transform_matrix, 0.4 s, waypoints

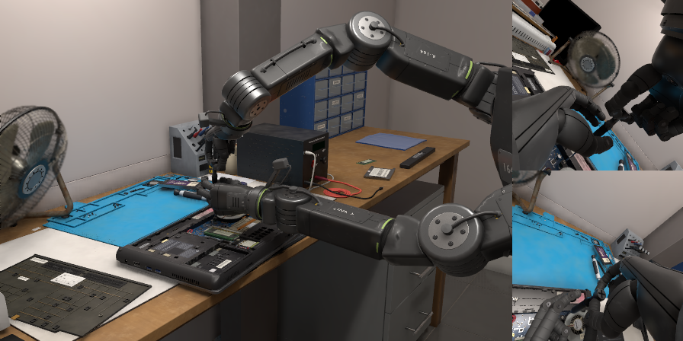R 660 -241 133, 7 -5 -100, 28 -96 7, 3, tips 15 28 89, 16 48 90, 5 38 53, -9 36 47, -18 35 43. L 662 -234 110, 23 -97 1, -97 -23 0, 23, tips 13 -22 105, 20 -57 106, 5 -57 105, -8 -34 55, -18 -33 50. Camera 730 846 450, -14 -95 -28, -99 14 0
right matrix: 0.957 0.279 0.072 0.660 0.283 -0.957 -0.053 -0.241 0.054 0.071 -0.996 0.133; gripper: 0.003; thumb: 0.015 0.028 0.089; index: 0.016 0.048 0.090; middle: 0.005 0.038 0.053; ring: -0.009 0.036 0.047; little: -0.018 0.035 0.043
left matrix: -0.004 -0.974 0.227 0.662 0.005 -0.227 -0.974 -0.234 1.000 -0.003 0.005 0.110; gripper: 0.023; thumb: 0.013 -0.022 0.105; index: 0.020 -0.057 0.106; middle: 0.005 -0.057 0.105; ring: -0.008 -0.034 0.055; little: -0.018 -0.033 0.050

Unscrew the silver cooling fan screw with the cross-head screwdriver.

right matrix: 0.563 0.823 0.080 0.662 0.825 -0.565 0.004 -0.242 0.048 0.064 -0.997 0.129; gripper: 0.000; thumb: 0.017 0.041 0.083; index: 0.018 0.035 0.083; little: -0.018 0.034 0.043
left matrix: -0.004 -0.974 0.227 0.662 0.004 -0.227 -0.974 -0.234 1.000 -0.003 0.005 0.110; middle: 0.005 -0.056 0.105; ring: -0.008 -0.035 0.055
